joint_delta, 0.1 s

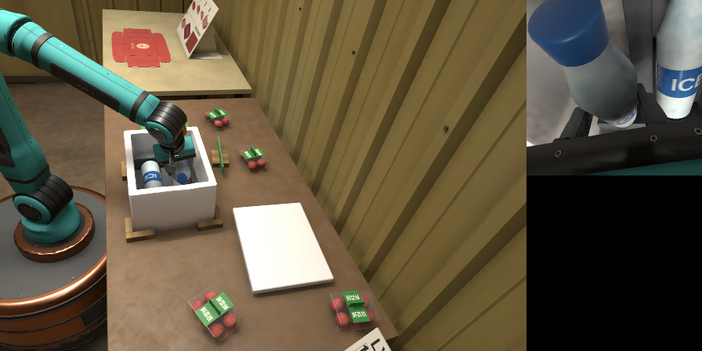R joints 24 -12 123 20 67 -129, 510 -125 96, 16 28 -95, -98 -9 -19, 56. Base. Camera 466 -950 810, 28 71 -65, 96 -23 15

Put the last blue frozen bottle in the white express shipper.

R496513518505469491490
